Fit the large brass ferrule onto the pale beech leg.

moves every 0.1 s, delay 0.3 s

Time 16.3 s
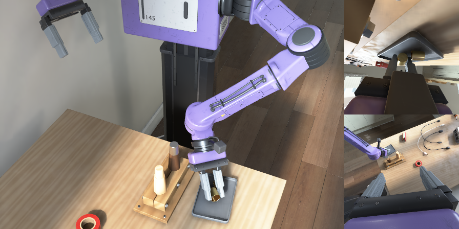C542 R443637461543576452434490425094e420581570 L525733423519573435596499527026e583648477

L499491500500501500500
L499480500501503499500
L496466500502511492500
L493457500503522484500
L488453500504533475500
L484454500505540469500
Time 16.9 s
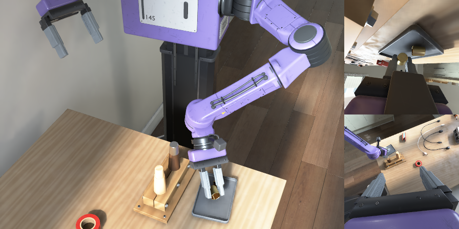C542 R443637461543576452434490425094e420581570 L524727422518574435597497523026e584645478

L481459500505544465500
L479464500504545464500
L478469501503546464500
L477473502503545464500
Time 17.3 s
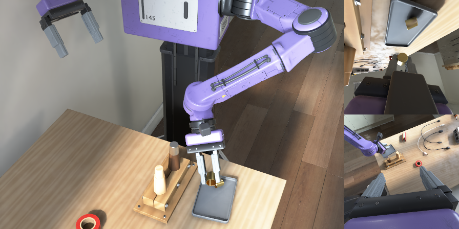C542 R443637461543576452434490425094e420581570 L520712422513572432592466482026e584634480

L476477502502545463500
L475481502501545463500
L474485502500545462500e480477504
L474488503499545462500
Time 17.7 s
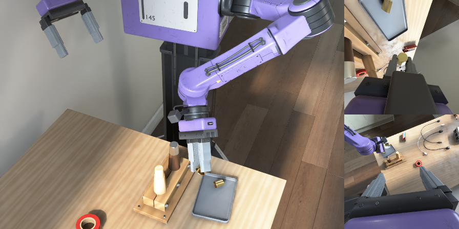C542 R443637461543576452434490425094e420581570 L512703423506571429550437441026e579623481

L475491503498545462500
L475493503497545462500
L476497502496545462500
L476498502495544462500
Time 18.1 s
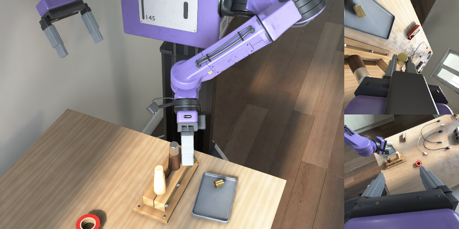C542 R443637461543576452434490425094e420581570 L503698423499569427484428432026e572615483

L478501501494544461500
L479502501493543462500
L481504501492541463500
L483505501492538466500
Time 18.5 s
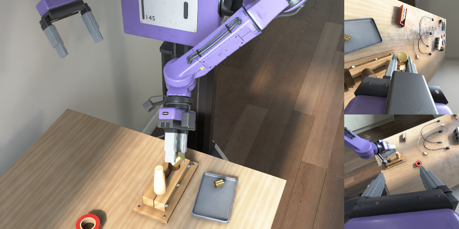C542 R443637461543576452434490425094e420581570 L495698424492567426426446459026e563609485

L487505501493533470500
L490504500494527475500
L493503500495521481500
L495503500496516487500
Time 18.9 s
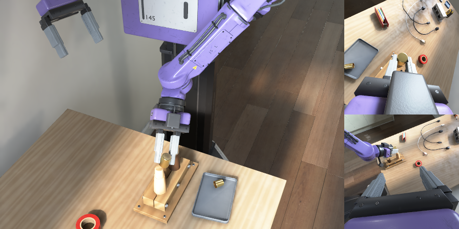C542 R443637461543576452434490425094e420581570 L490699424485565426402481503026e553605488

L497502500497509492500
hold
hold
hold
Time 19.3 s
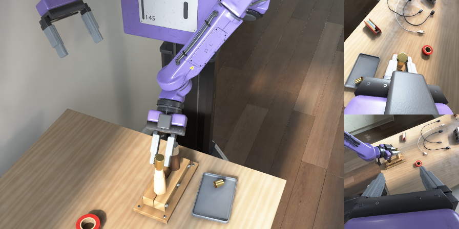C542 R443637461543576452434490425094e420581570 L488700424482565426403500524026e549603489

L500501500
L499503501500501500500
L499506501
L500508501
L500510500
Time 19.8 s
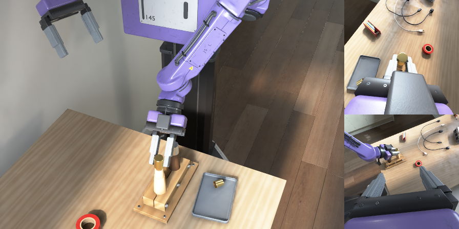C542 R443637461543576452434490425094e420581570 L487701424482564426403501524026e548603489

L500511500
L500511500
L500511500
L500510500
